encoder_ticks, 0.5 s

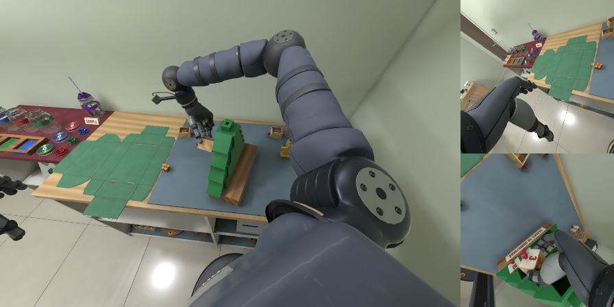R joints 109 38 -121 85 108 -96 84, 490 -258 204, -66 24 -71, 38 -71 -59, 44, tips 14 16 124, 24 75 125, 6 75 125, -10 43 56, -22 42 51. L joints 112 56 -90 130 75 -86 75, 459 180 332, 0 0 -100, -100 0 0, 96, tips 15 12 123, 21 -106 124, 4 -106 125, -13 -107 122, -28 -104 102. Torso joints 754. Base. Head -42 50. Camera 107 -51 621, 48 -43 -76, -67 -74 0
3291,2486,671,3012,3276,959,3006,44,14,16,124,24,75,125,6,75,125,-10,43,56,-22,42,51,3321,2684,1019,3525,2904,1074,2896,96,15,12,123,21,-106,124,4,-106,125,-13,-107,122,-28,-104,102,754,0,0,2048,1572,2616

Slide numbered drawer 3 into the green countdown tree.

3340,2405,622,3121,3156,922,3223,29,16,41,119,23,64,123,6,63,122,-10,43,56,-21,41,51,3321,2684,1019,3525,2904,1075,2896,96,15,12,123,21,-106,124,4,-106,125,-13,-107,122,-28,-104,102,754,0,0,2048,1572,2616
